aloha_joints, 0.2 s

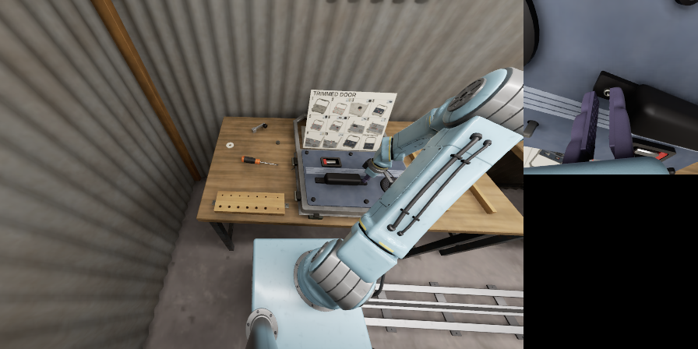R joints 46 39 14 116 -27 32 -61, 431 -270 103, 0 0 -100, -57 82 0, 13. Torso joints 564. Base. Head 0 55. Camera 12 185 740, 57 0 -82, 0 -100 0
[0.809, 0.685, 0.241, 2.016, -0.475, 0.555, -1.069, 0.18, 0.564, 0.000, 0.000, 0.000, 0.000, 0.961]

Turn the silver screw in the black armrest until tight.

[0.911, 0.701, 0.365, 2.022, -0.637, 0.577, -1.448, 0.18, 0.564, 0.000, 0.000, 0.000, 0.000, 0.961]
